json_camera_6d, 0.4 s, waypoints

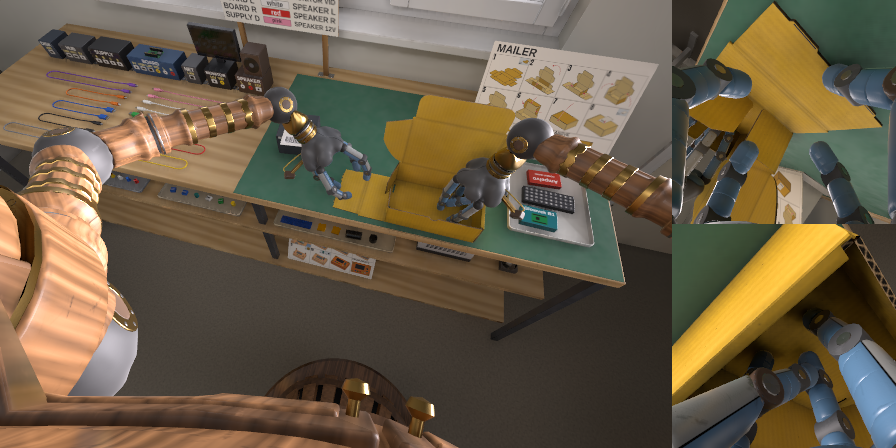R 333 -44 904, -21 45 87, -95 -32 -6, 0, tips 0 27 161, 32 5 189, -1 35 190, -31 3 189. L 43 -126 927, 62 54 56, -74 16 66, 86, tips 0 56 180, 50 0 179, 0 -49 179, -50 0 179. Base. Camera 1543, 0 -52 -86
{"right": {"position": [0.333, -0.044, 0.904], "rotation": [-0.251, 0.831, -0.497, -0.945, -0.321, -0.059], "gripper": 0.000, "thumb": [0.000, 0.027, 0.161], "index": [0.032, 0.005, 0.189], "middle": [-0.001, 0.035, 0.190], "ring": [-0.031, 0.003, 0.189]}, "left": {"position": [0.043, -0.126, 0.927], "rotation": [-0.268, 0.823, -0.501, -0.736, 0.161, 0.658], "gripper": 0.086, "thumb": [0.000, 0.056, 0.180], "index": [0.050, 0.000, 0.179], "middle": [0.000, -0.049, 0.179], "ring": [-0.050, 0.000, 0.179]}, "base": [0.000, 0.000, 0.000]}

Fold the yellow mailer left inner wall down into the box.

{"right": {"position": [0.331, -0.038, 0.913], "rotation": [-0.252, 0.827, -0.503, -0.945, -0.322, -0.058], "gripper": 0.000, "thumb": [0.000, 0.027, 0.160], "index": [0.031, 0.004, 0.189], "middle": [-0.001, 0.032, 0.190], "ring": [-0.041, 0.001, 0.191]}, "left": {"position": [0.063, -0.136, 0.900], "rotation": [-0.271, 0.823, -0.498, -0.720, 0.170, 0.673], "gripper": 0.077, "thumb": [0.000, 0.047, 0.179], "index": [0.049, 0.000, 0.179], "middle": [0.000, -0.049, 0.179], "ring": [-0.050, 0.000, 0.179]}, "base": [0.000, 0.000, 0.000]}
